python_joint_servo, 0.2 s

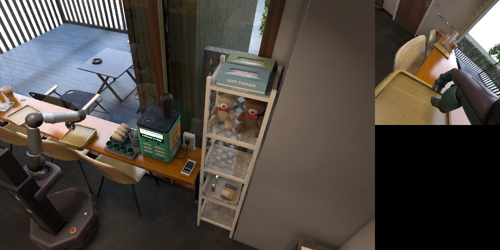R joints 23 21 11 101 46 75 -119, 460 52 89, 1 20 -98, 4 98 20, 18, tips 15 31 124, 24 63 125, 7 63 125, -10 40 66, -21 39 59. Torso joints 470. Base. Camera -531 -1359 1474, 68 26 -68, 36 -93 0
arm.servo_j([0.403, 0.359, 0.196, 1.768, 0.798, 1.308, -2.073])
arm.gripper.move(0.018)
arm.move_thumb(0.015, 0.031, 0.124)
arm.move_index(0.024, 0.063, 0.125)
arm.move_middle(0.007, 0.063, 0.125)
arm.move_ring(-0.010, 0.040, 0.066)
arm.move_little(-0.021, 0.039, 0.059)
torso.move(0.470)
base.move(0.000, 0.000, 0.000)

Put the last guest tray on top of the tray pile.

arm.servo_j([0.257, 0.330, 0.280, 1.822, 0.878, 1.114, -1.949])
arm.move_index(0.024, 0.064, 0.125)
